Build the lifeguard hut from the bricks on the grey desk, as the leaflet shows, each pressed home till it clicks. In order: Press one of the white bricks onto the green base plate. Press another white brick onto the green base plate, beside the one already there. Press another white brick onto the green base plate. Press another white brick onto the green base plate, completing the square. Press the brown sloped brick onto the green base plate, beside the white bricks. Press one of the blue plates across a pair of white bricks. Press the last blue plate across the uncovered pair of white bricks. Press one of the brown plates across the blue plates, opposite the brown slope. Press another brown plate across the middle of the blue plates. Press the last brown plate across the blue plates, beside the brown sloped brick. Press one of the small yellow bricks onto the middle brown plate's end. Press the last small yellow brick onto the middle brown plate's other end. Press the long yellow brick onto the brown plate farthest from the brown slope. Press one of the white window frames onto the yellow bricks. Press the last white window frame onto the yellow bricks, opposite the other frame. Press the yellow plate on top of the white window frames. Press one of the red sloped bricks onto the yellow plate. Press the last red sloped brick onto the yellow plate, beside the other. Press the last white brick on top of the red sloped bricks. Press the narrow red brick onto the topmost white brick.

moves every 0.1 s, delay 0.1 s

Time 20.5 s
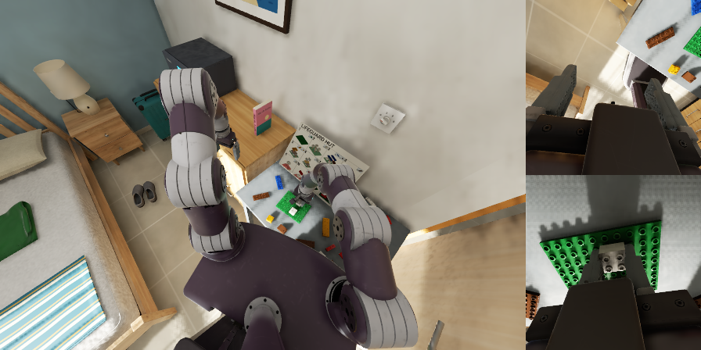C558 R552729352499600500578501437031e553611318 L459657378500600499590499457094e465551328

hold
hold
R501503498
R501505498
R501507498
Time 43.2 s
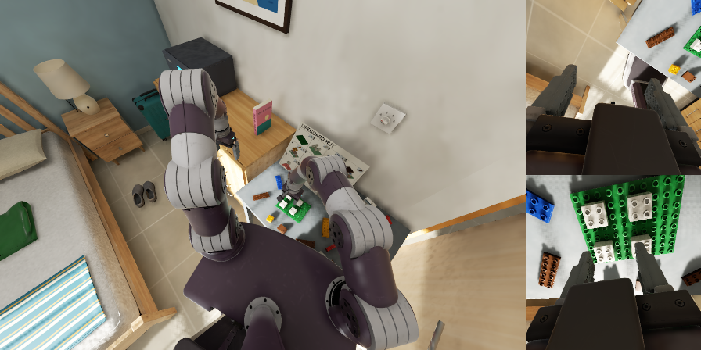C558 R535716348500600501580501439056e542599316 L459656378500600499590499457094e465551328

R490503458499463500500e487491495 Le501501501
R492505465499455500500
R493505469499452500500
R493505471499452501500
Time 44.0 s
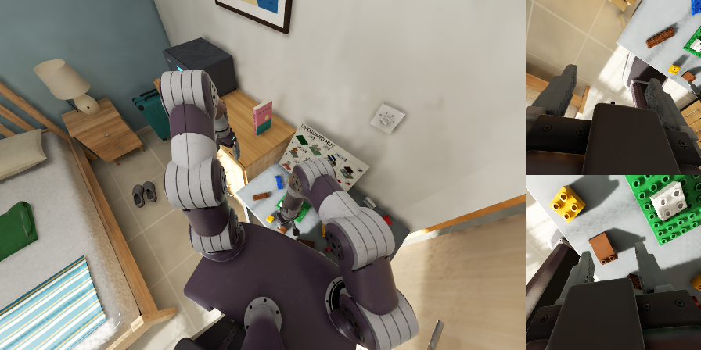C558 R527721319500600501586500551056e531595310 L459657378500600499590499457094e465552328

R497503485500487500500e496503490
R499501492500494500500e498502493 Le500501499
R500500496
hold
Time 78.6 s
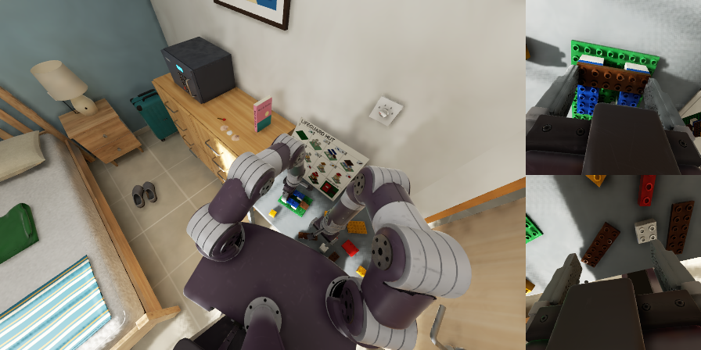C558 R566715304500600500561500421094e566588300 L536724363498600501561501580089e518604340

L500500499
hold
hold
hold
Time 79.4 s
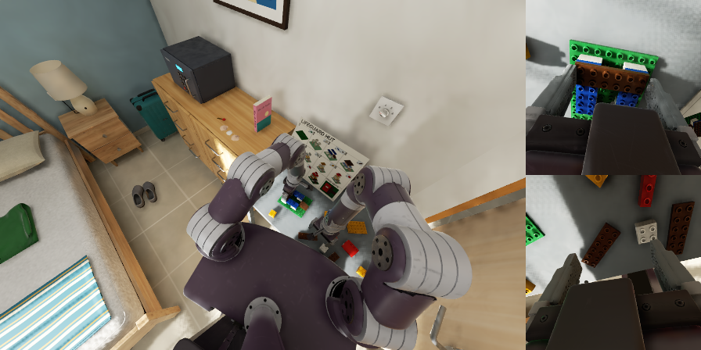C558 R567715303500600500561500421094e565588299 L535724362498600500561501579094e517603338

R538500493500510500500 L510483473500512498500
R550500491500516500500 L516489457500520500500
R557501491500521500500 L519497447500526501500
R557500491500523499500 L519502445500530500500
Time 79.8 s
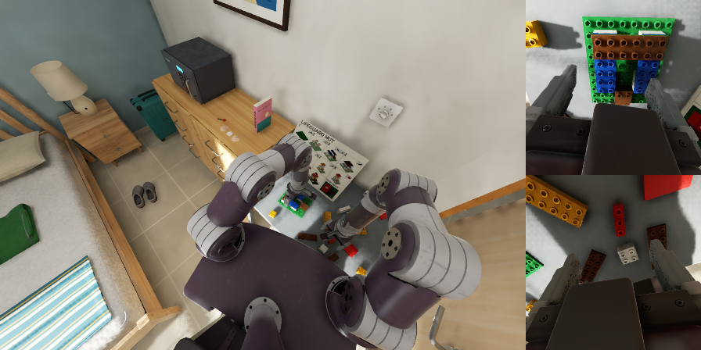C558 R584716301499600500546500411094e579590297 L540720349500600501576500565094e520598332

R556500492500524499500 L518506446499532500500
R555500493500525499500 L518507448499533500500
R556500493500524500500 L517509447499532500500
R556500492500522500500 L517510447499531500500
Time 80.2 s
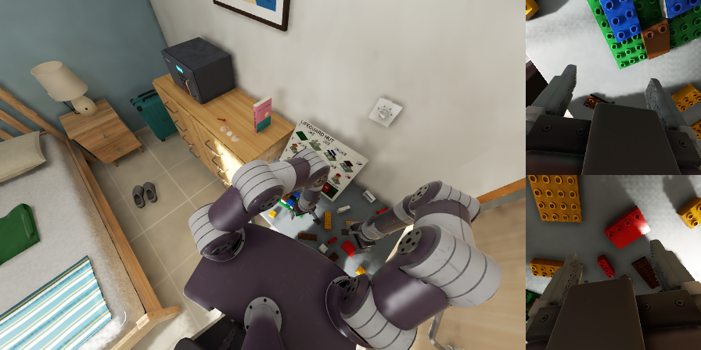C558 R607717297499600500513500401094e597591290 L548722327500600501597500524094e529598319

R552500492500518499500 L516510450499526500500
R544499493500514499500 L515509456500520500500
R531499495500509499500 L510506467500512499500
R519499497500505499500 L506503479499507499500
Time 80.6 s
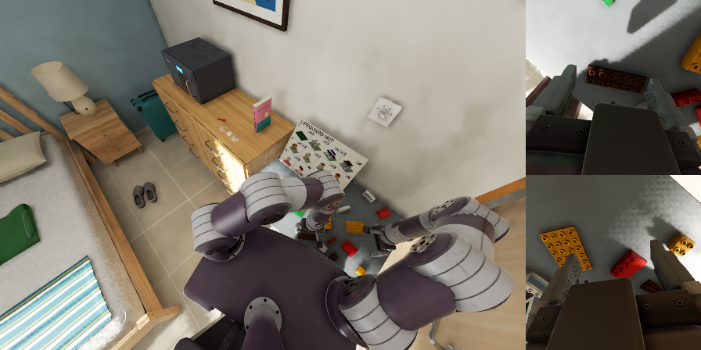C558 R627717295499600501490500401094e608594282 L554726309499600501599501490094e536601304

R508499499 L502502490
hold
L500499499
R499499499
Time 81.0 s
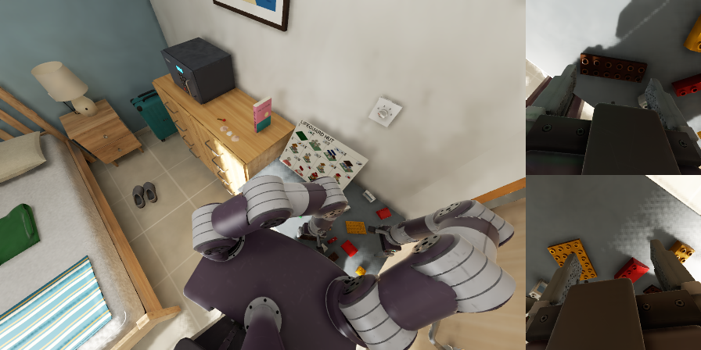C558 R631717294499600500487500401094e610595280 L556727305500600500599500486094e538602300

hold
Re512496510
R498499500
hold
R498499500
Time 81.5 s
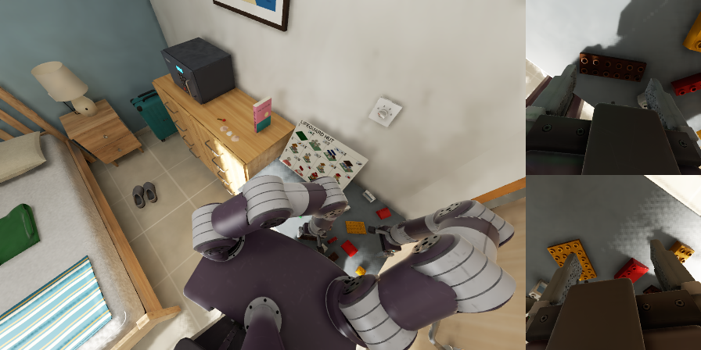C558 R631717294499600500487500401094e610595280 L556727305500600500599500486094e538602300

Re511495510
Re511495510
hold
L498503500
L498510502500498500500
L498514503
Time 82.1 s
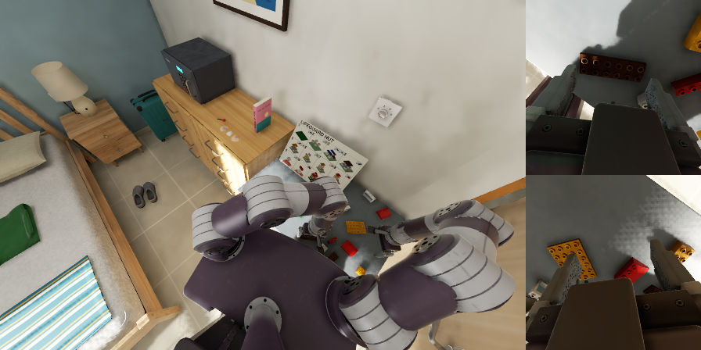C558 R631717294499600500487500401094e610595280 L556728305500600500599500486094e538603300

L498513502
L499509500
hold
L498501499
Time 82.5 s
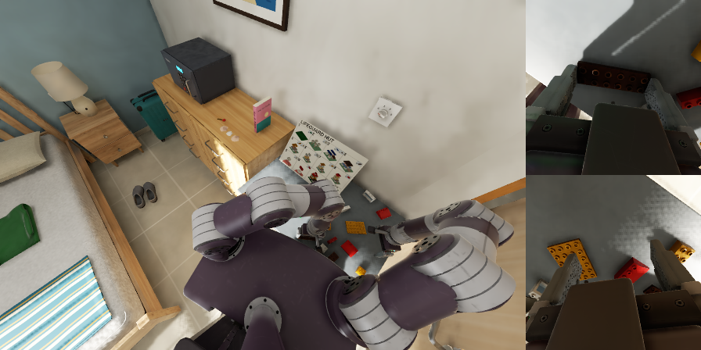C558 R631717294499600500487500401094e610595280 L555733306500600500599500488094e538608301

hold
hold
L499500500500500500484
hold
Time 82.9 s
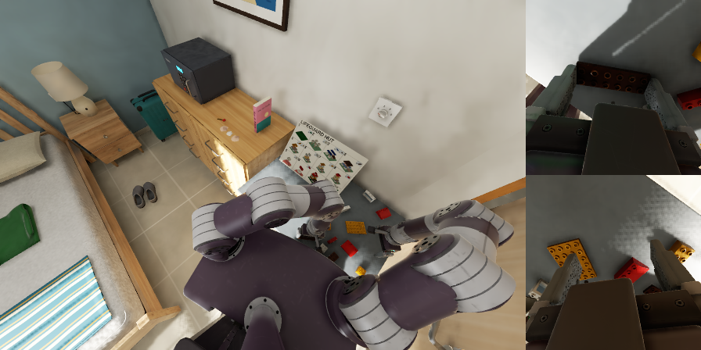C558 R631717294499600500487500401094e610595280 L555733306500600500599500488094e538608301

hold
hold
hold
hold
L498491502500498499500
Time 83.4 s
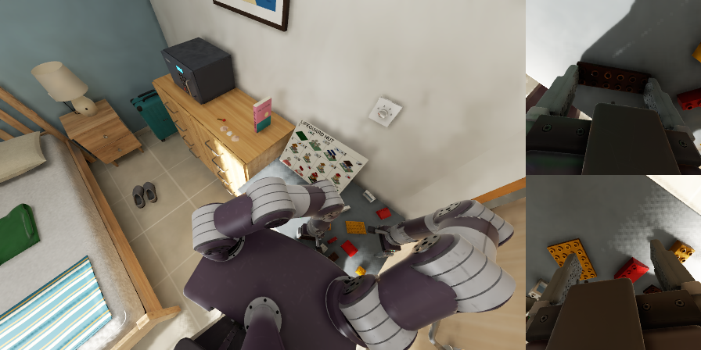C558 R631717294499600500487500401094e610595280 L555733306499600500599501488089e538608301

L497481508500494499500
L493476524500486500500
L489477540500477501500
L486483549500471500500
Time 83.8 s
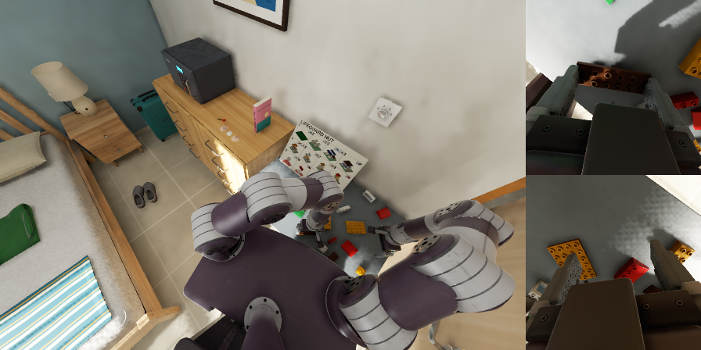C558 R631717294499600501487500401094e610595281 L554726312500600500600500502089e536602305

L486488552500467500500
L485493551500465500500
L485494551501466501500
L485496550501468501500
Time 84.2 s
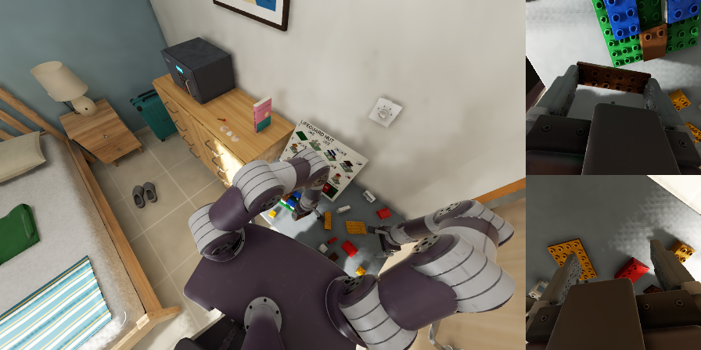C558 R631717294499600500487500401094e610595280 L548722333500600499588500548089e529598319

L486498549501472500500
L488500543501478500500
L490501534501485500500
L494503522501491500500
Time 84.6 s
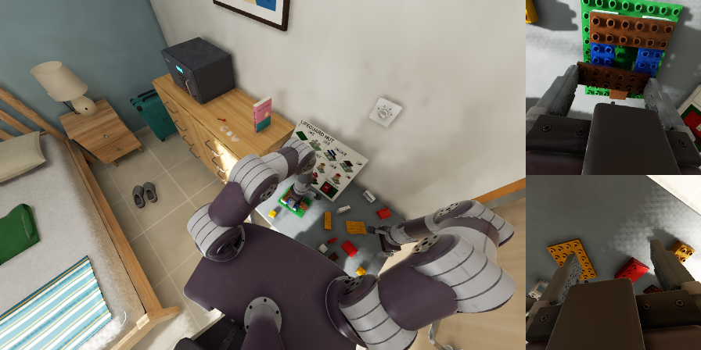C558 R631717294499600500487500401094e610595280 L543721352500600499565501576089e523600331

L496505511501496500500
L498504504
hold
L499499500
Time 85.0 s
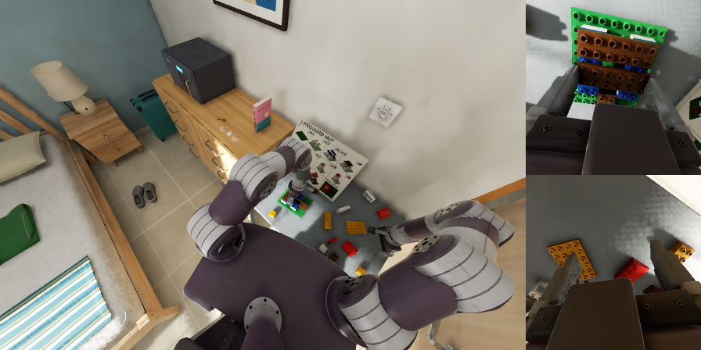C558 R631717294499600500487500401094e610595280 L542723356500600500561500580089e521603334

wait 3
L497500500
L496502500
L496502500
L497501500
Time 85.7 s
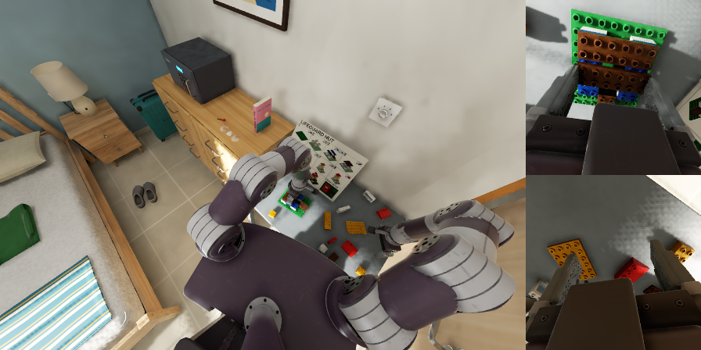C558 R631717294499600500487500401094e610595280 L542724356500600500561500579089e520603335

hold
L498500500
L499500500
L499501500
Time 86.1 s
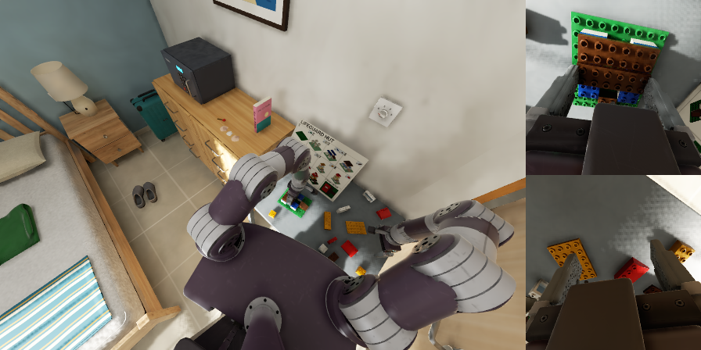C558 R631717294499600500487500401094e610595280 L541724357500600500561500579089e520603335

L499501499
L499501499
hold
hold
L499505499499500499500
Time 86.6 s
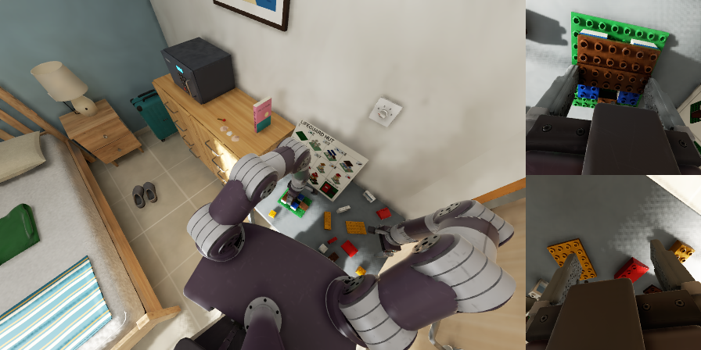C558 R631717294499600500487500401094e610595280 L541725357500600500561500580089e520604335

L499508499
L499510499
L498512499
L498511499
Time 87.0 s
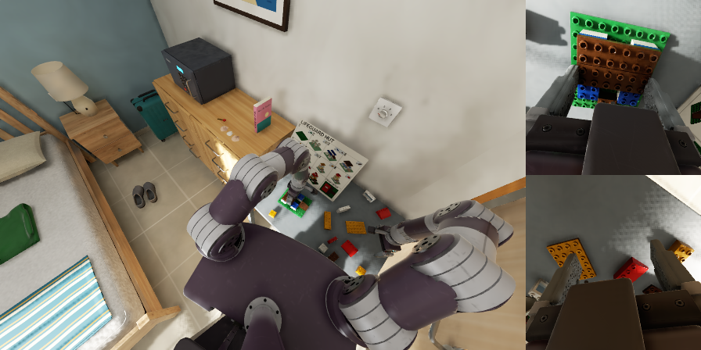C558 R631717294499600501487501401094e611595281 L542725357500600500561500580089e521605336

hold
hold
L498505499
L498501499501500500510
L498500499
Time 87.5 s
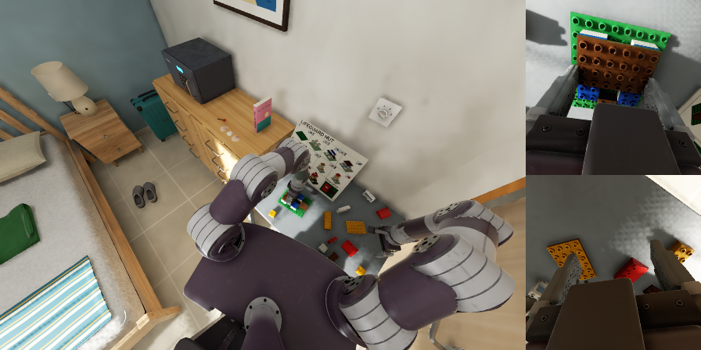C558 R631717294499600500487500401094e611595280 L541725357500600499561501580090e520605336

hold
hold
hold
hold
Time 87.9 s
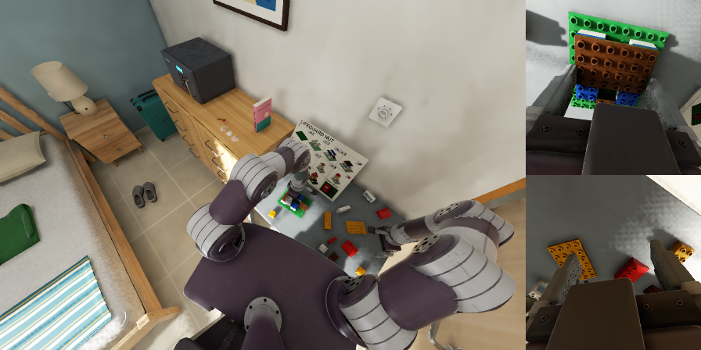C558 R631717294499600500487500401094e610595280 L541725357500600500561501580094e520605335

hold
L501491496
L505484488
L515484470501503500500
L524489451500505500500
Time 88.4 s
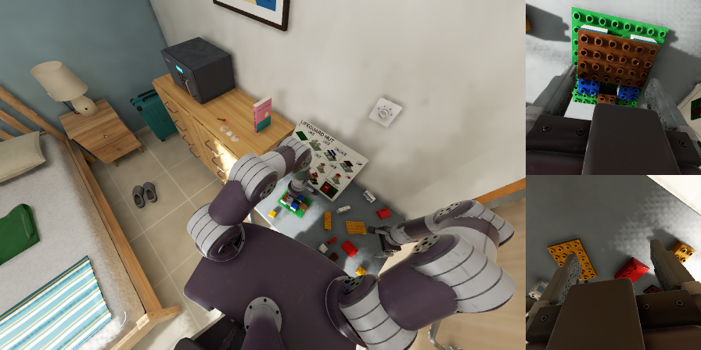C558 R631717294499600500487500401094e610595280 L542722354500600500561500580094e521601333

L529495441500506500500
L531501438499507500500
L530505438499508499500
L531506438499509499500
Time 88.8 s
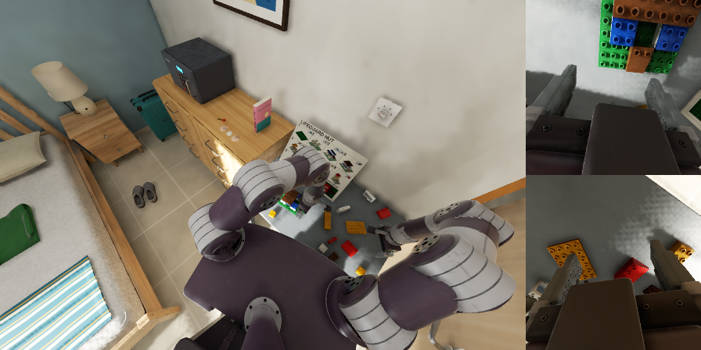C558 R631717294499600500487500401094e610595280 L553720333499600501567500574094e531598319

L530507437499509499500
L530508437499509499500
L531508437499508499500
L530508439499507500500
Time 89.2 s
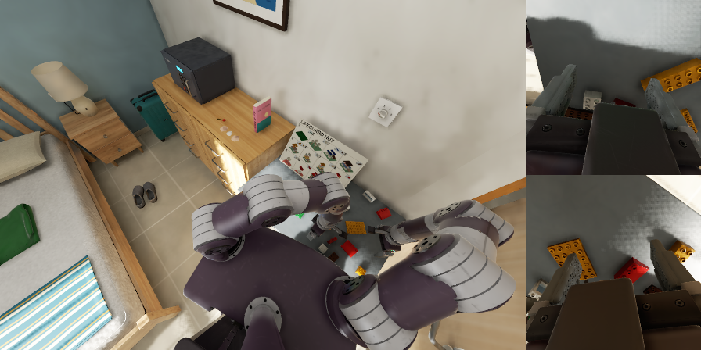C558 R631717294499600500487500401094e610595280 L566723307500600501576500565094e539601300

L527508444499506499500
L523507452499504499500
L517505465499503499500
L510503478
